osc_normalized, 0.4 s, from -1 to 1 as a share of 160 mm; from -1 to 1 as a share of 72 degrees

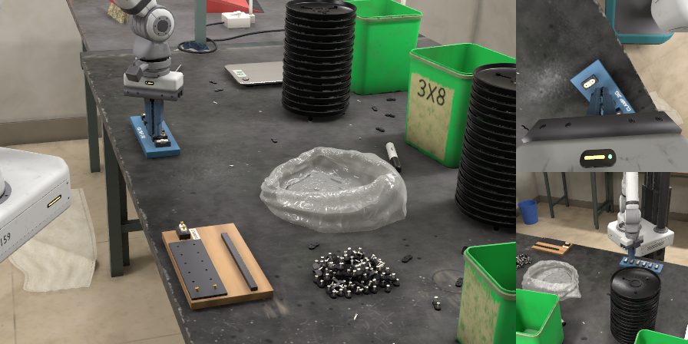R 279 334 804, 0 0 -100, -100 -10 0, 4. Camera 919 -1003 1385, -27 87 -42, 95 31 3

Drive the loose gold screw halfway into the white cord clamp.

[-0.031, 0.008, -0.003, -0.003, -0.001, -0.630, 0.99]
